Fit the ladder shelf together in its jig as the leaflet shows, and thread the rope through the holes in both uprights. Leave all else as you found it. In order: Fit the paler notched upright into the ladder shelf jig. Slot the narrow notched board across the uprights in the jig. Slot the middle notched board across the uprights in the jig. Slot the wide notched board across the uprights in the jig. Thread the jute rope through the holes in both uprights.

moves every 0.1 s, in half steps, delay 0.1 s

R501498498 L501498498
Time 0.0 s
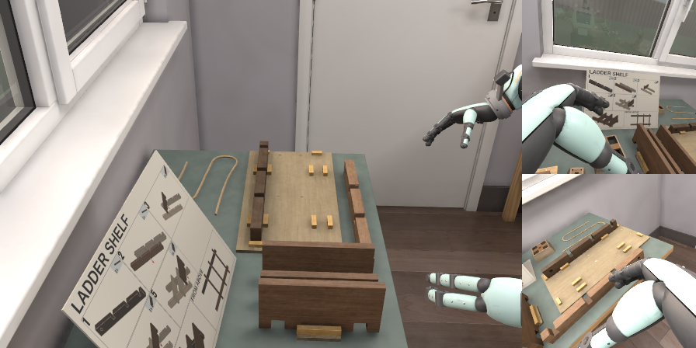C532 R596637499439555443453532582080t513490603i518589604m503590605e706619491 L557600355497555583600501503081t513510603i518411604m503411605e633609276

B501497500
B502491502
R501498503 B505482503
L499496509 B508472505
B510463506
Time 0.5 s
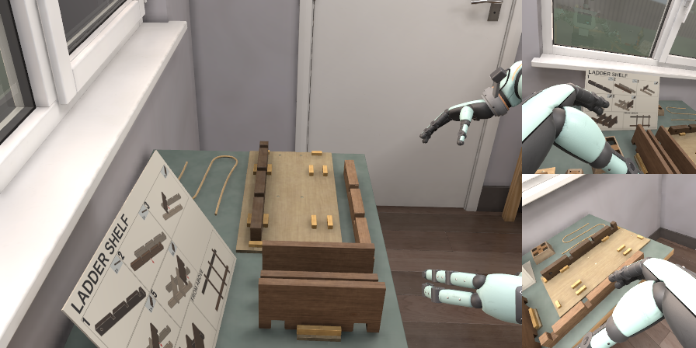C532 R593636504440556443452532582080t513490603i518589604m503590605e702619499 L555600359496555584600502504081t513510603i518411604m503411605e631609283

L495498513 B512455508
B513449509
B515444510
B516439510
B517436511
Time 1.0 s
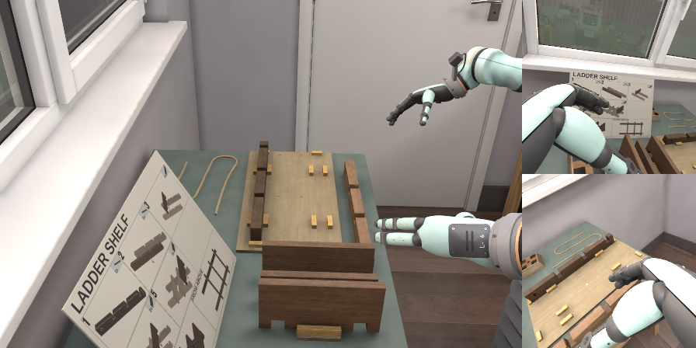C532 R578636530442556441449532580080t513490603i518589604m503590605e688619527 L545600384493555583600502507081t513510603i518411604m503411605e624609310

B518435511
B518435511
B517436511
B516438511
B516443510
